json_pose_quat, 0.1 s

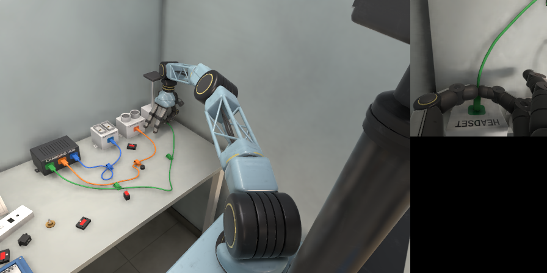R 807 -520 42, -6 9 -99, 8 99 9, 0, tips 0 -13 158, 30 94 177, 0 8 161, -30 107 171. Base. Camera -38 425 879, 43 -69 -58, -79 -60 12
{"arm": {"position": [0.807, -0.520, 0.042], "rotation": [0.030, -0.039, -0.998, -0.044], "gripper": 0.000, "thumb": [0.000, -0.013, 0.158], "index": [0.030, 0.094, 0.177], "middle": [0.000, 0.008, 0.161], "ring": [-0.030, 0.107, 0.171]}, "base": [0.000, 0.000, 0.000]}

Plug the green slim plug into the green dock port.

{"arm": {"position": [0.806, -0.519, 0.043], "rotation": [0.026, -0.038, -0.998, -0.044], "thumb": [0.000, 0.002, 0.148], "middle": [0.000, -0.016, 0.144], "ring": [-0.030, 0.108, 0.170]}}
